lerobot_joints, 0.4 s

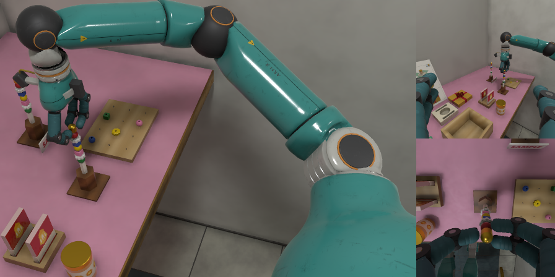R joints 139 62 -83 72 -72 103 -52, 600 -206 967, -1 0 -100, 6 -100 0, 13, tips 0 -16 129, 12 15 130, -12 14 130. L joints 53 66 56 127 -68 78 -88, 399 274 1151, 61 -79 -7, -80 -60 -6, 126, tips 0 75 145, 12 -74 147, -12 -74 147. Torso joints 302. Base. Camera 162 346 1654, 20 -65 -73, -96 -29 0
{"right_j1.pos": 138.8, "right_j2.pos": 62.5, "right_j3.pos": -82.8, "right_j4.pos": 72.1, "right_j5.pos": -71.9, "right_j6.pos": 103.3, "right_j7.pos": -51.8, "right_grip.pos": 11, "right_thumb_x.pos": 0.0, "right_thumb_y.pos": -16.0, "right_thumb_z.pos": 129.4, "right_index_x.pos": 11.5, "right_index_y.pos": 14.6, "right_index_z.pos": 130.2, "right_middle_x.pos": -11.5, "right_middle_y.pos": 14.1, "right_middle_z.pos": 130.2, "left_j1.pos": 53.2, "left_j2.pos": 65.7, "left_j3.pos": 55.9, "left_j4.pos": 127.1, "left_j5.pos": -68.2, "left_j6.pos": 78.3, "left_j7.pos": -87.6, "left_grip.pos": 100, "left_thumb_x.pos": 0.0, "left_thumb_y.pos": 75.1, "left_thumb_z.pos": 145.4, "left_index_x.pos": 11.5, "left_index_y.pos": -74.1, "left_index_z.pos": 146.5, "left_middle_x.pos": -11.5, "left_middle_y.pos": -74.1, "left_middle_z.pos": 146.5, "t1.pos": 301.9, "forward.pos": 0.0, "left.pos": 0.0, "turn_left.pos": 0.0}

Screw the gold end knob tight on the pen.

{"right_j1.pos": 136.5, "right_j2.pos": 62.7, "right_j3.pos": -78.8, "right_j4.pos": 72.8, "right_j5.pos": -73.7, "right_j6.pos": 104.9, "right_j7.pos": -102.4, "right_grip.pos": 10, "right_thumb_x.pos": 0.0, "right_thumb_y.pos": -15.9, "right_thumb_z.pos": 129.4, "right_index_x.pos": 11.5, "right_index_y.pos": 14.7, "right_index_z.pos": 130.1, "right_middle_x.pos": -11.5, "right_middle_y.pos": 13.5, "right_middle_z.pos": 130.0, "left_j1.pos": 53.2, "left_j2.pos": 65.8, "left_j3.pos": 56.0, "left_j4.pos": 127.1, "left_j5.pos": -68.1, "left_j6.pos": 78.3, "left_j7.pos": -87.6, "left_grip.pos": 100, "left_thumb_x.pos": 0.0, "left_thumb_y.pos": 75.2, "left_thumb_z.pos": 145.4, "left_index_x.pos": 11.5, "left_index_y.pos": -74.1, "left_index_z.pos": 146.5, "left_middle_x.pos": -11.5, "left_middle_y.pos": -74.1, "left_middle_z.pos": 146.5, "t1.pos": 301.7, "forward.pos": -0.1, "left.pos": -0.1, "turn_left.pos": 0.0}
